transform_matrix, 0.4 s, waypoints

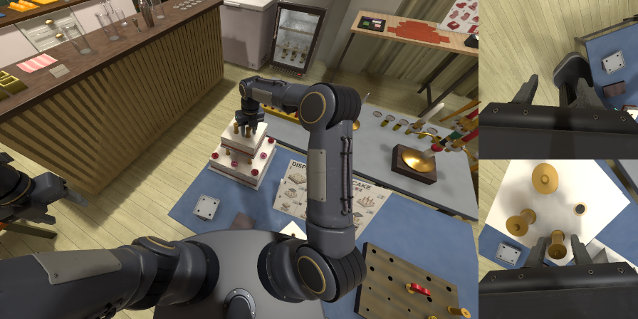R 580 -57 245, 0 0 -100, 26 -96 0, 41. L 197 442 379, 0 0 -100, 57 -82 0, 66. Base. Head -1 56. Camera 44 -1 827, 56 -2 -83, -3 -100 0
right matrix: 0.965 0.262 -0.002 0.580 0.262 -0.965 0.002 -0.057 -0.001 -0.003 -1.000 0.245; gripper: 0.041
left matrix: 0.819 0.573 0.003 0.197 0.573 -0.819 0.003 0.442 0.004 -0.001 -1.000 0.379; gripper: 0.066
base: 0.000 0.000 0.000
head: -0.026 0.977

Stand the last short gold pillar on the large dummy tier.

right matrix: 0.965 0.263 -0.001 0.574 0.263 -0.965 0.002 -0.063 0.000 -0.002 -1.000 0.292
left matrix: 0.827 0.562 -0.002 0.197 0.562 -0.827 0.007 0.442 0.002 -0.007 -1.000 0.379
